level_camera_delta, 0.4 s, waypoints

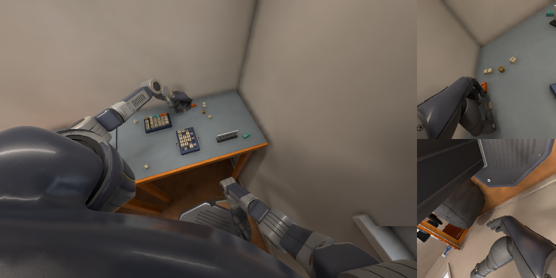R 167 781 -49, 34 -27 -90, 12 96 -24, 96, tips 15 -12 123, 21 106 124, 4 106 125, -13 107 122, -28 104 102. L -139 619 572, 5 100 3, -78 5 -62, 20, tips 17 -23 106, 17 -71 108, 6 -43 74, -10 -40 66, -21 -39 60. Base. Camera 1437, 0 86 52, 100 0 0

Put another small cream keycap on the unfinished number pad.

R500500500501499501500 L498508508501506500501t500500500i499500500m500500500r500500500l500500500 B500500500
